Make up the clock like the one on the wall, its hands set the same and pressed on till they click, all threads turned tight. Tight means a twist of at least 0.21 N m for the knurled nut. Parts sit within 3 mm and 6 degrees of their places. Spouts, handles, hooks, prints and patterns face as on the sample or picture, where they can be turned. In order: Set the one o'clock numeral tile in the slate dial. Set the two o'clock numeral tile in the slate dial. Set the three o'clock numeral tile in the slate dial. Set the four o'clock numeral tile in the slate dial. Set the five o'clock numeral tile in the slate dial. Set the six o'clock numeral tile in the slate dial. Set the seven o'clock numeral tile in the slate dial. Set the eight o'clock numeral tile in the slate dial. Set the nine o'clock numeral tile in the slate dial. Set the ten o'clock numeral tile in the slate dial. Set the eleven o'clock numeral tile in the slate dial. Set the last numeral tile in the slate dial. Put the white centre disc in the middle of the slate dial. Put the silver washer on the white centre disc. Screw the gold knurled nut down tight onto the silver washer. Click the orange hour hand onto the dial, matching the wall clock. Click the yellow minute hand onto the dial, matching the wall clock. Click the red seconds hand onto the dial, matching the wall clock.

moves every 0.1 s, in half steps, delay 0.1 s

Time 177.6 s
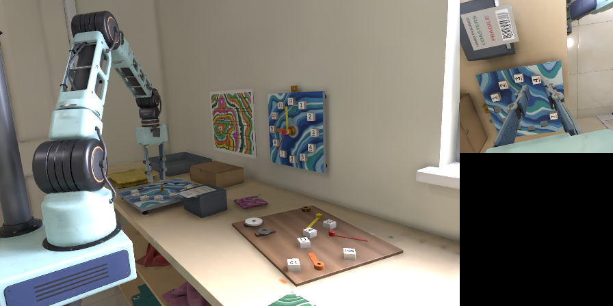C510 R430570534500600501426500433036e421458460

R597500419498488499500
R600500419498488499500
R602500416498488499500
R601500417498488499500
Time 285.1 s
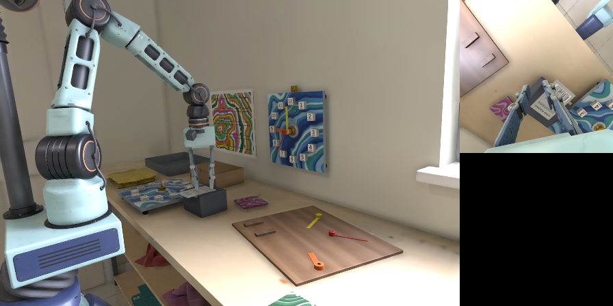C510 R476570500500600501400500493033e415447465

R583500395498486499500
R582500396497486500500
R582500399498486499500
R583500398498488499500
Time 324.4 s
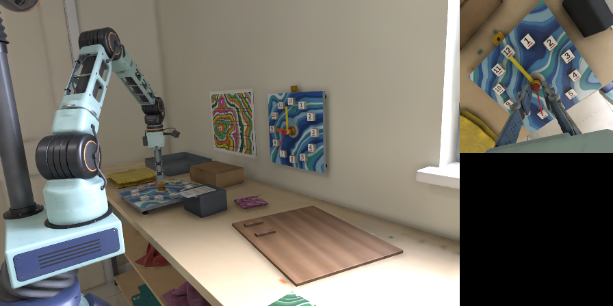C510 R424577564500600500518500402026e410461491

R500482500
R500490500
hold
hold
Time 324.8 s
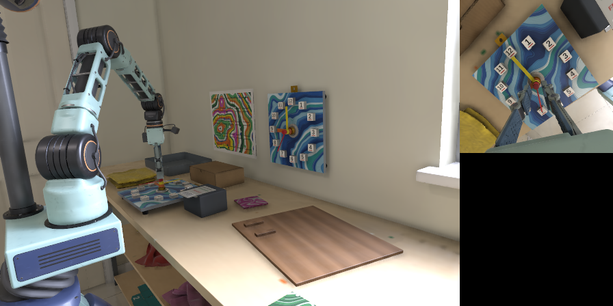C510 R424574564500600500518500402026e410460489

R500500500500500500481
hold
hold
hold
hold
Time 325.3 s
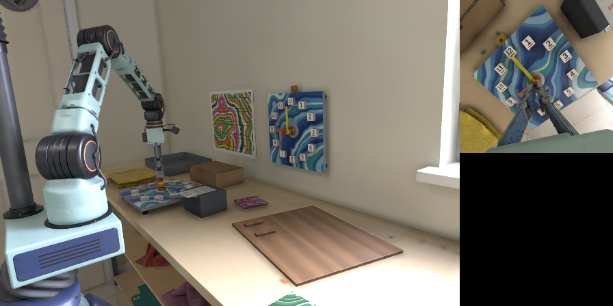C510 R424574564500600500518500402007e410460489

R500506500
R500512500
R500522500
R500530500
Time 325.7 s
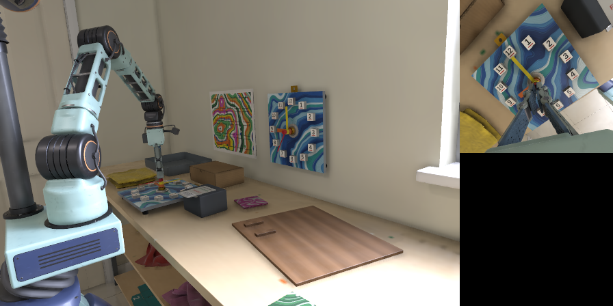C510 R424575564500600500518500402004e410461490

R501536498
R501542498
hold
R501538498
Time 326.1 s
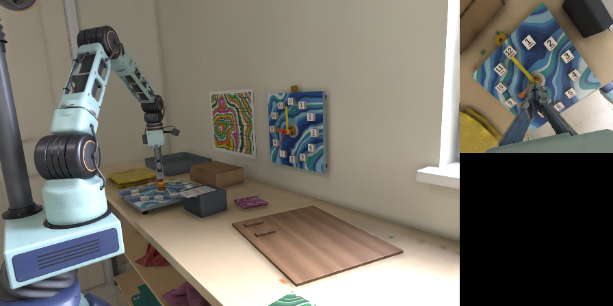C510 R424575564500600502518502402000e411461490

R500520500
R500502500
R500492500
R500488500500500500527
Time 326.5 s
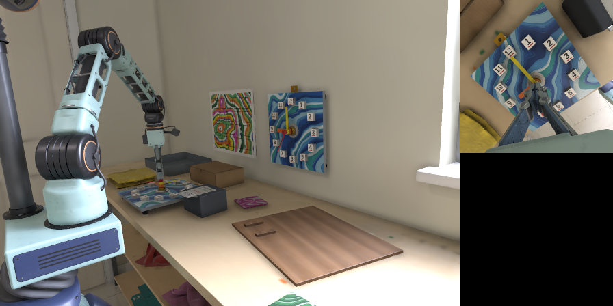C510 R424576564500600500518500402000e411461490

R500490500
hold
hold
hold
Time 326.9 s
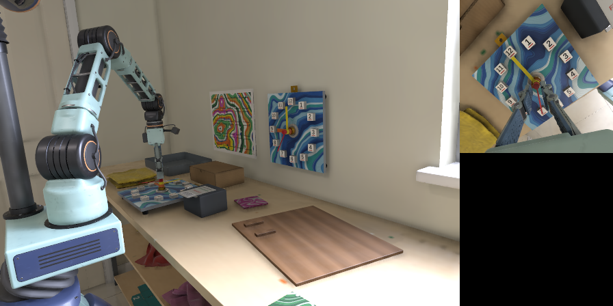C510 R424574564500600500518500402027e410460489

R500510500
R500518500
R500516500
R500508500
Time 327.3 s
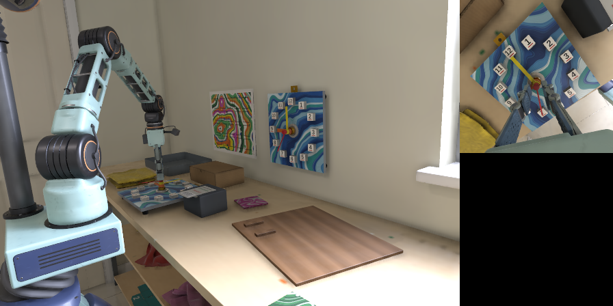C510 R424576564500600500518500402027e411461490

hold
hold
R500500500500500500473
hold
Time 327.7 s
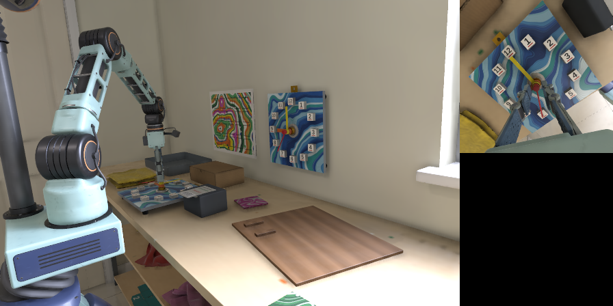C510 R424577564500600500518500402027e411461490

hold
hold
hold
hold
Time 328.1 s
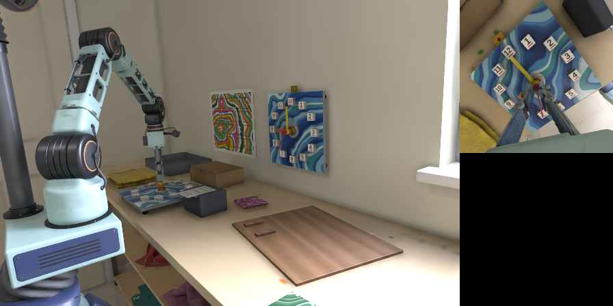C510 R424577564500600500518500402015e411461490

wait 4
R501498498
R501496498
hold
hold
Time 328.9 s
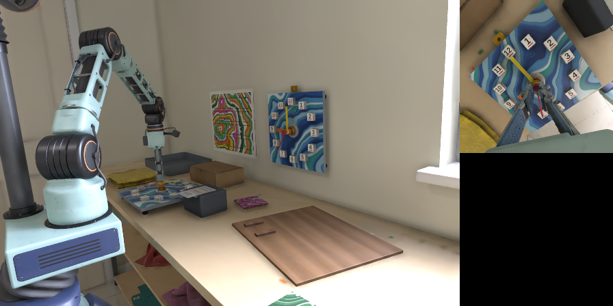C510 R424577564500600500518500402014e411461490

R500496500500500500512
hold
hold
hold
R500500500
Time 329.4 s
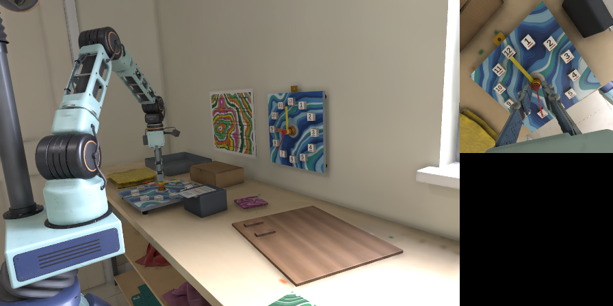C510 R424576564500600500518500402026e411461490

hold
R500488500
R500466500
R500438497500500500540
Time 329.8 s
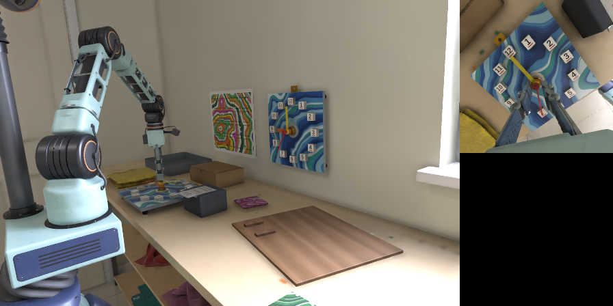C510 R424574564500600500518500402026e411461490

R499414492500500500540
R496406476500500500540
R491414454500500500540
R490436440497500500534
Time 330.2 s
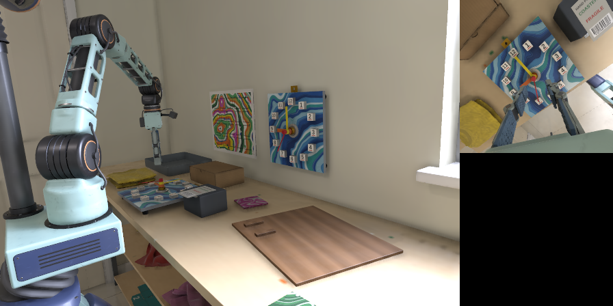C510 R424556560500600501518501402053e410455481

R491462438
R493484448
R497496466
R497500482
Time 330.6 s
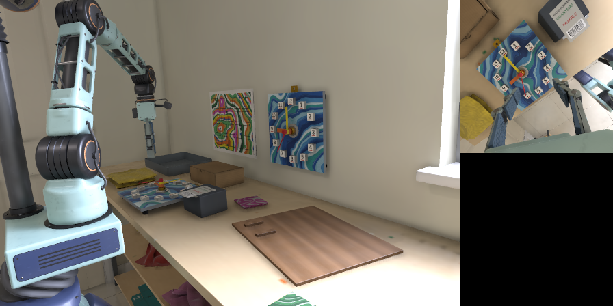C510 R422549548500600500518500402080e409448468

hold
R500500497500500500500
hold
hold
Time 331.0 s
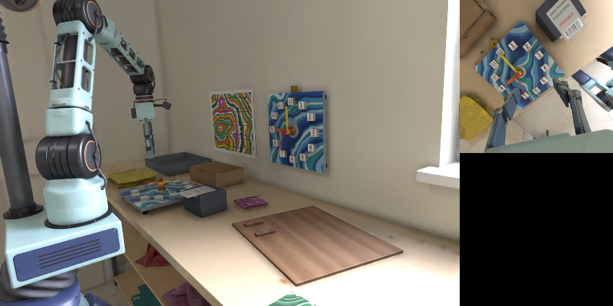C510 R422549546500600500518500402080e408447466

hold
hold
hold
hold
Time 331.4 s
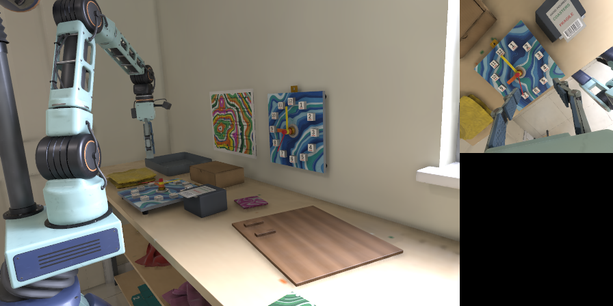C510 R422549546500600500518500402080e408447466

hold
hold
hold
hold
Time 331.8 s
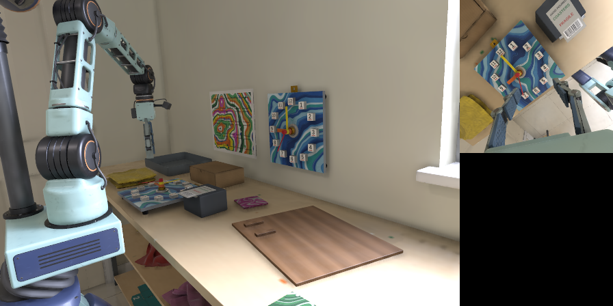C510 R422549546500600500518500402080e408447466

done
